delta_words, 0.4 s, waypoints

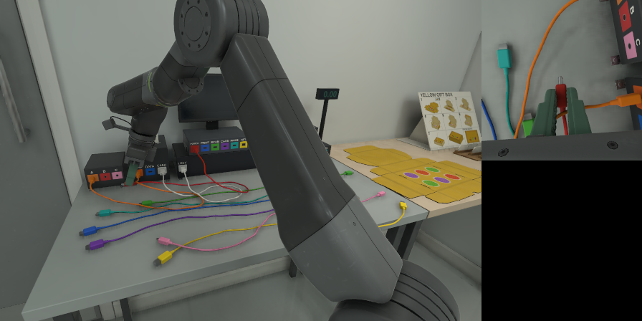R -307 336 629, -33 94 -8, -24 -1 97, 11. Base. Camera 1195, 1 39 92, 100 -3 0

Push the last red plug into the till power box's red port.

R left 15 up 18 near 2 cw 17 close 11 B500500500
